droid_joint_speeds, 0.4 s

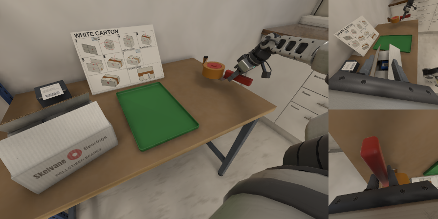R joints 110 83 -122 52 -61 59 138, 439 -678 88, 49 2 -87, -6 100 0, 22. L joints 66 63 -48 110 116 -53 120, 470 135 269, 33 -85 -42, -89 -12 -45, 50. Torso joints 326. Base. Head -34 41. Camera 110 -48 427, 62 -42 -66, -56 -83 0

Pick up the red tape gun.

[0.00, 0.01, 0.00, 0.00, 0.00, 0.00, 0.00, 1.00, 0.00, 0.00, 0.00, 0.01, 0.00, 0.00, 0.01, 0.55, 0.000, -0.005, 0.000, -0.048, 0.00, 0.00]
